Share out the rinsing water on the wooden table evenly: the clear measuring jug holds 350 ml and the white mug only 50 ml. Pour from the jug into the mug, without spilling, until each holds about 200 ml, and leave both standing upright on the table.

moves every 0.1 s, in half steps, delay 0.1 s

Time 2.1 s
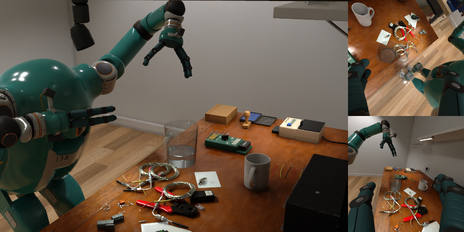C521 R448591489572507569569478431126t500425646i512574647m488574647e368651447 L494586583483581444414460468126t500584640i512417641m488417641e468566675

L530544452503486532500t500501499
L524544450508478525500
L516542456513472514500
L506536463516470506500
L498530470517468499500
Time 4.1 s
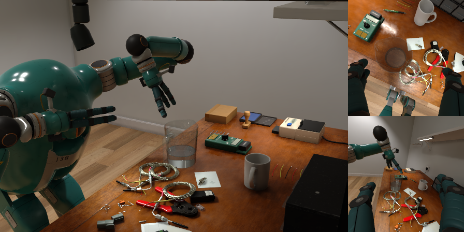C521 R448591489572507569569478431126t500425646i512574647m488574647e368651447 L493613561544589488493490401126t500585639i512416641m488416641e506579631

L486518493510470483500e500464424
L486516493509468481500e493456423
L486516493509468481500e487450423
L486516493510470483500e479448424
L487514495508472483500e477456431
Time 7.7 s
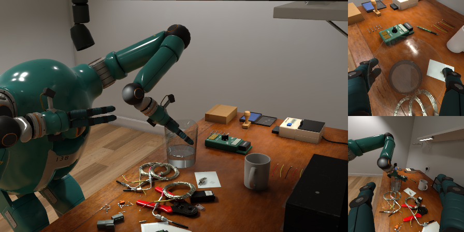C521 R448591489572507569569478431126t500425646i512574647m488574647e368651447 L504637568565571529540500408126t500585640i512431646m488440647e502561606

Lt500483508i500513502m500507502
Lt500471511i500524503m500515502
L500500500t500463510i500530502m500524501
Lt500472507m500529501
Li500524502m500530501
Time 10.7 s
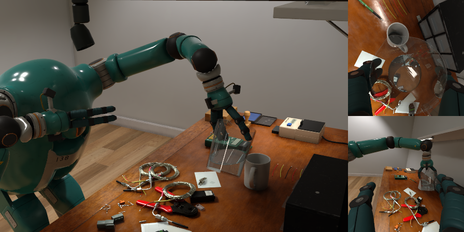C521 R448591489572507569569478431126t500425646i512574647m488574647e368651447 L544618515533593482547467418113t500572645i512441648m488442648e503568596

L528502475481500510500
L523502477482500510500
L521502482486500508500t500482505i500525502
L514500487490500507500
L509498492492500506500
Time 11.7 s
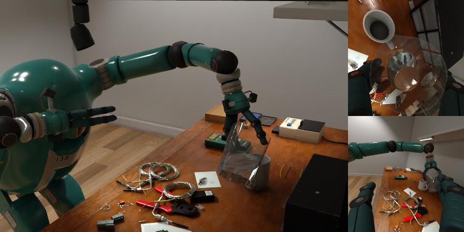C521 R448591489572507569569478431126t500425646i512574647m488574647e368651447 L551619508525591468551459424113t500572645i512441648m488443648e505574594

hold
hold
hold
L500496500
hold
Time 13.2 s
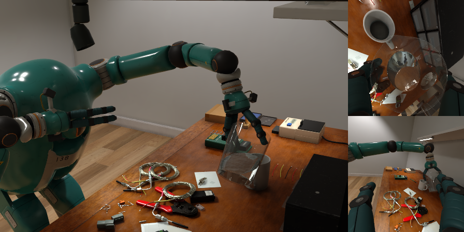C521 R448591489572507569569478431126t500425646i512574647m488574647e368651447 L551619508525591468551459424113t500573645i512442648m488443648e505574594

hold
hold
hold
hold
hold
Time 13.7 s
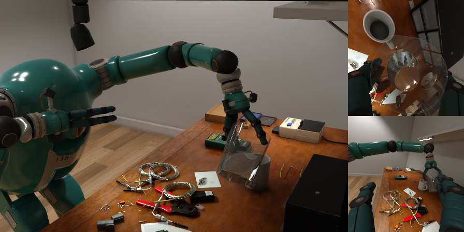C521 R448591489572507569569478431126t500425646i512574647m488574647e368651447 L551619508525591468551459424113t500573645i512442648m488443648e505574594

hold
L499496503494500502500
L498498505493500505500
L499502509493500505500
L499506509492500506500e504498520
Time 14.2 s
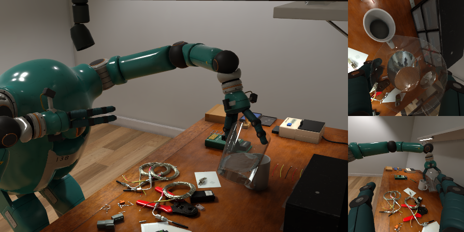C521 R448591489572507569569478431126t500425646i512574647m488574647e368651447 L551620509523591465552458425113t500573645i512442648m488443648e505574596

L501510508492500506500e504502520
L502510510491500504500
L500514511493500505500
L503512512493500505500
L502514510492500506500
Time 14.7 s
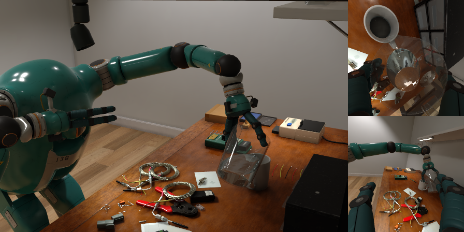C521 R448591489572507569569478431126t500425646i512574647m488574647e368651446 L552624511519590460553456428113t500573645i512442648m488443648e507576601

L504512509491500504500
L503506507491500504500
L502502506492500506500
L502496506493500505500
L502494506493500505500
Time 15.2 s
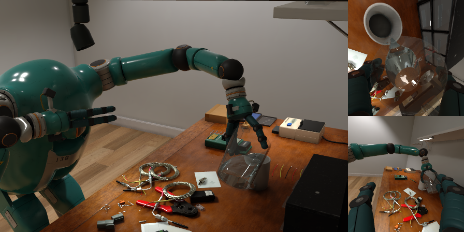C521 R448591489572507569569478431126t500425646i512574647m488574647e368651446 L553626513516588454555454431113t500573645i512442648m488443648e508579605

L502494504493500505500
L502494504493500505500
L502492504493500503500
L502492504491500504500
L502494504492500506500
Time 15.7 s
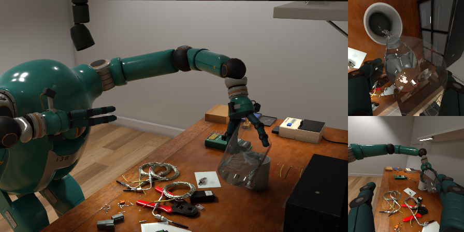C521 R448591489572507569569478431126t500425646i512574647m488574647e368651446 L553625514513585449557452433113t500573645i512442648m488443648e508580607

L502494504493500505500
L499494503493500503500
L499494503493500503500
L502494504493500505500
L504494505493500505500
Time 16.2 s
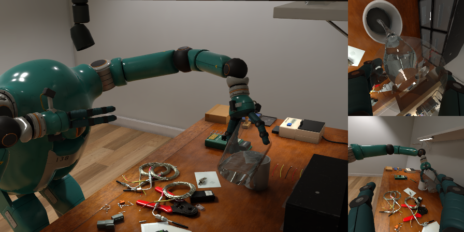C521 R448591489572507569569478431126t500425646i512574647m488574647e368651446 L553624514510583446558451436113t500573645i512442648m488443648e509581609

L502494504493500505500
L500494504
L501496502494500502500
hold
L501498502
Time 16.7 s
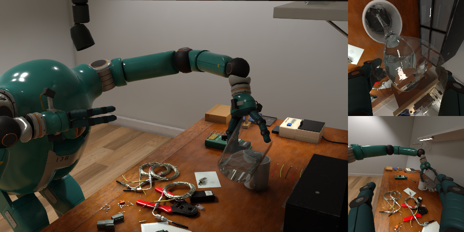C521 R448591489572507569569478431126t500425646i512574647m488574647e368651447 L554623515508581442560450438113t500573645i512442648m488443648e509582611

hold
L498496501
hold
hold
hold
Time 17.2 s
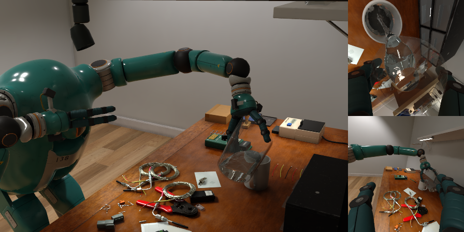C521 R448591489572507569569478431126t500425646i512574647m488574647e368651447 L554623515508581442560450438113t500573645i512442648m488443648e509583611

L498496501498500501500
hold
L501498502
L501498502
hold
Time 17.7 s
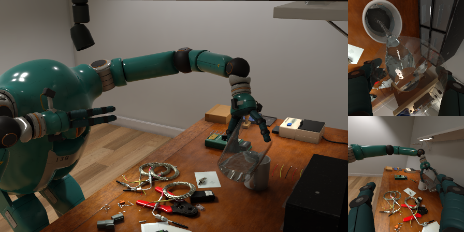C521 R448591489572507569569478431126t500425646i512574647m488574647e368651446 L554623515508581442560449438113t500573645i512442648m488443648e509583611

L500496500498500501500
hold
hold
L498498501498500501500
hold
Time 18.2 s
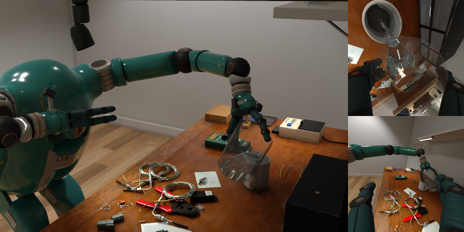C521 R448591489572507569569478431126t500425646i512574647m488574647e368651446 L554623515508581441560449438113t500573645i512442648m488443648e509583611

L497500499504500498500
L496502495508500494500t500480506i500524502
L493502490512500493500
L493498488515500489500
L492488486517500488500
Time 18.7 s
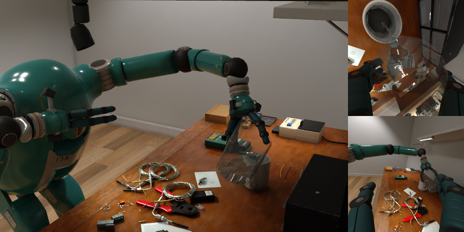C521 R448591489572507569569478431126t500425646i512574647m488574647e368651446 L553624514511584447558451434113t500573645i512442648m488443648e509581609

L488478483517500488500
L486472482517500488500
L486472482517500488500
L488480483517500488500
L493490488515500489500
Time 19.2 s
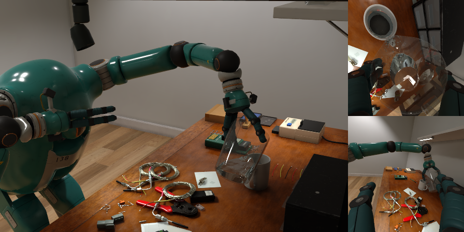C521 R448591489572507569569478431126t500425646i512574647m488574647e368651447 L550619510521590462552457427113t500573645i512442648m488443648e506575599

L495496493510500493500
hold
hold
hold
hold
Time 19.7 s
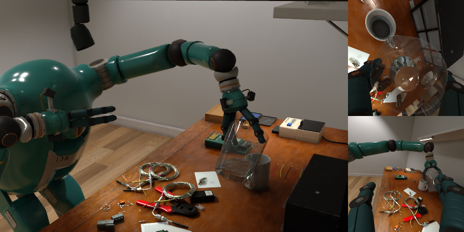C521 R448591489572507569569478431126t500425646i512574647m488574647e368651447 L550618508525591468551460424113t500573645i512442648m488443648e504572594

hold
hold
hold
hold
hold
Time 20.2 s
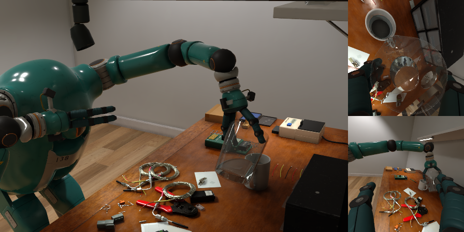C521 R448591489572507569569478431126t500425646i512574647m488574647e368651446 L550618508525591468551460424113t500573645i512442648m488443648e504572594

hold
L491496508506500498500
L478494520512500493500
L467492529519500488500
L459490537523500483500
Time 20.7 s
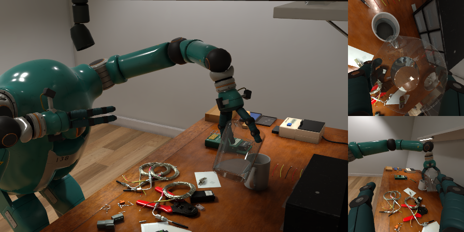C521 R448591489572507569569478431126t500425646i512574647m488574647e368651446 L546618512530592476549464421113t500573645i512442648m488443648e504569596

L455490541527500482500
L453490542529500481500
L452490545529500481500e485462500
L452490545529500481500
L450492550529500481500
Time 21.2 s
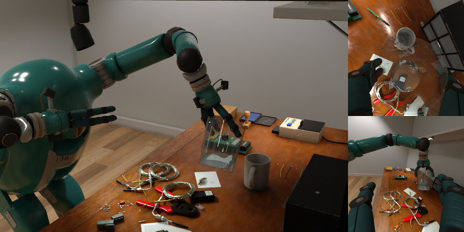C521 R448591489572507569569478431126t500425646i512574647m488574647e368651447 L534615524546589500543477413113t500573645i512442648m488443648e500560598

L446498556529500481500
L444504567526500485500
L442512579521498489500
L443518585518498490500e494482533
L443520585516500491500
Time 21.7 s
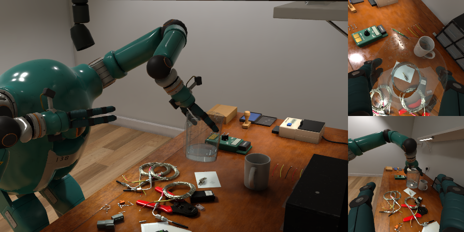C521 R448591489572507569569478431126t500425646i512574647m488574647e368651447 L521617541558580517541490409113t500573645i512442648m488443648e499556602

L447520579514500492500
L451520573512498493500
L458526564511498495500
L465532554509500496500
L474540541507500497500e505510496
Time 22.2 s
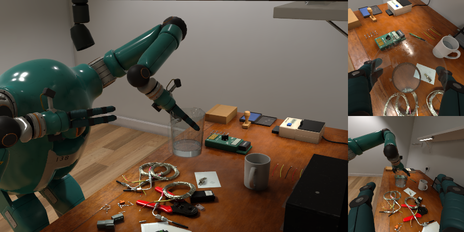C521 R448591489572507569569478431126t500425646i512574647m488574647e368651447 L507624562564572526540498408113t500573645i512442648m488443648e499555609

L483544527e507514491
L489542515e509518490
L494536511e507518491
L497528508
L496520506
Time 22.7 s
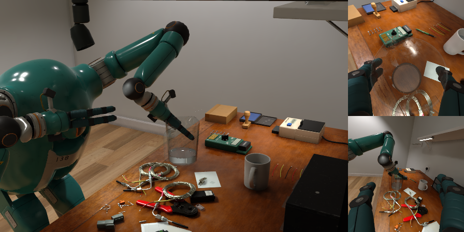C521 R448591489572507569569478431126t500425646i512574647m488574647e368651447 L505635567565571528540499409113t500573645i512442648m488443648e501559607

L497514503
L497512503
L498506501
hold
L500502500
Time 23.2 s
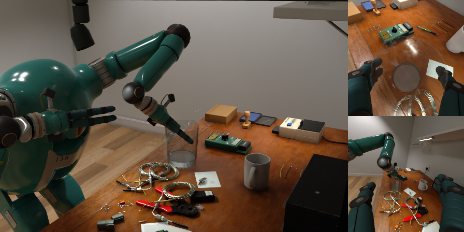C521 R448591489572507569569478431126t500425646i512574647m488574647e368651447 L504637568565571528540499409113t500573645i512442648m488443648e502560606

hold
L500498500
hold
hold
hold
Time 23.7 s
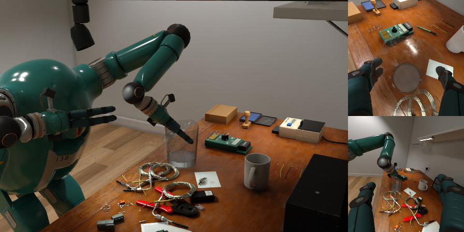C521 R448591489572507569569478431126t500425646i512574647m488574647e368651447 L504637568565571528540499409113t500573645i512442648m488444648e502560606

L500500500t500483505i500520502m500525501
Lt500493502i500508501m500510501
Lt500501500i500499500m500499500
Lt500502500i500498500m500498500
Lt500502500i500497500m500497500
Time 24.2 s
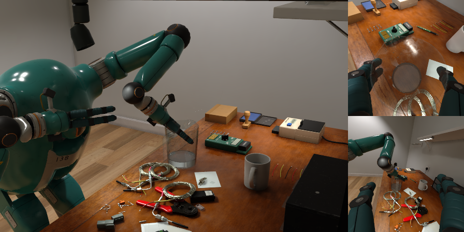C521 R448591489572507569569478431126t500425646i512574647m488574647e368651447 L504637568565571528540499409118t500576644i512440648m488442648e502560606

Lt500502501i500497501m500497501
Lt500505498i500489499m500485498
Lt500509495i500480494m500481495
Lt500508495i500480493m500484495
Lt500503498i500490495m500491496
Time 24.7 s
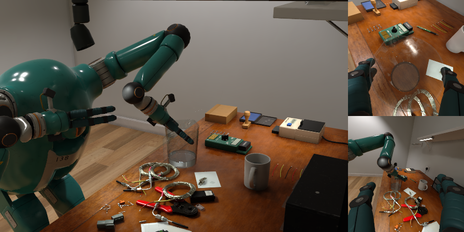C521 R448591489572507569569478431126t500425646i512574647m488574647e368651447 L504637568565571528540499409126t500586640i512420644m488423645e502560606

Lt500497502i500499499
hold
hold
hold
Lt500498500
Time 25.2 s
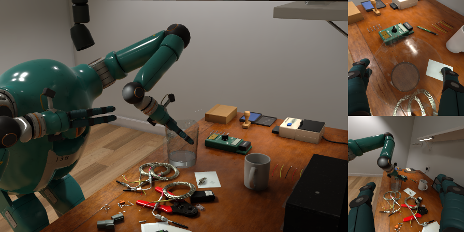C521 R448591489572507569569478431126t500425646i512574647m488574647e368651447 L504637568565571528540499409126t500583641i512418643m488420643e502560606

L495496498
L488490497502500499500
L480480493
L474474489
L468466487501500502500t500501500
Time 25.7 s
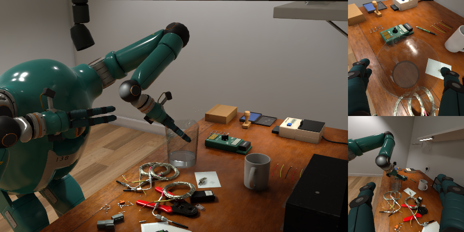C521 R448591489572507569569478431126t500425646i512574647m488574647e368651447 L500633566565571528540499409126t500581641i512418643m488419643e500558604

L465460484503498501500
L462450483
L462444482e472460481
L464442483
L468448486
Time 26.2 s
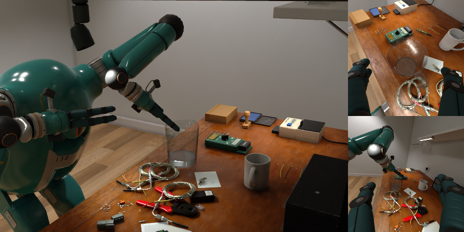C521 R448591489572507569569478431126t500425646i512574647m488574647e368651447 L490620562564571529541501409126t500582641i512418643m488419643e494549599

L474458489
L482470493
L489484496
L497494497
hold
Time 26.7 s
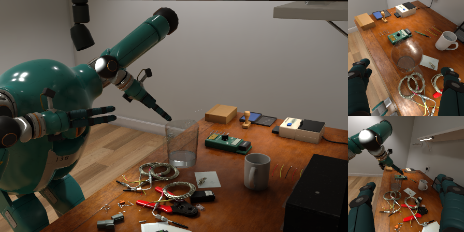C521 R448591489572507569569478431126t500425646i512574647m488574647e368651447 L486613560564571529541501409126t500582641i512418643m488419643e491545597

hold
hold
hold
hold
hold
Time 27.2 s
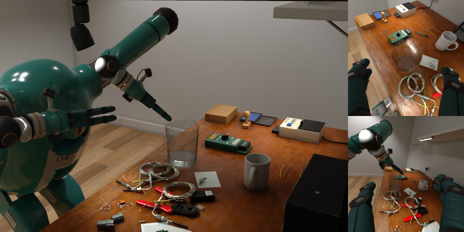C521 R448591489572507569569478431126t500425646i512574647m488574647e368651447 L486613560564571529541501409126t500582641i512418643m488419643e491545597

hold
hold
hold
hold
hold
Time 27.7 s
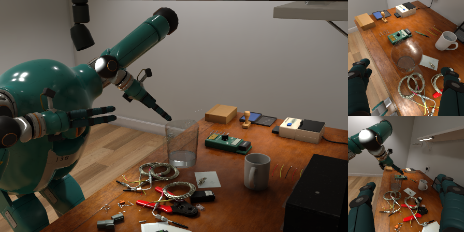C521 R448591489572507569569478431126t500425646i512574647m488574647e368651447 L486613560564571529541501409126t500582641i512418643m488419643e491545597

hold
hold
hold
hold
hold
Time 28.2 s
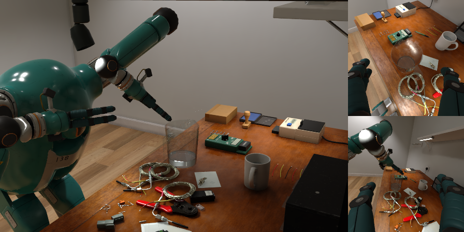C521 R448591489572507569569478431126t500425646i512574647m488574647e368651447 L486613560564571529541501409126t500582641i512418643m488419643e491545597

done
